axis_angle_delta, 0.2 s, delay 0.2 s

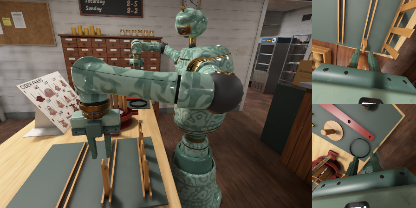R 420 -308 230, 0 1 -100, -59 -81 -1, 34. L 418 533 164, 0 0 -100, -98 -18 0, 26. Base. Camera 271 875 442, 0 -93 -36, -100 -1 2

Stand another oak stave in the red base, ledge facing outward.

right position: 0.0 0.0 0.0
left position: 0.0 0.0 -2.4; rotation: 0.80 -0.10 -0.60 0.2
base: 0.0 0.0 0.0
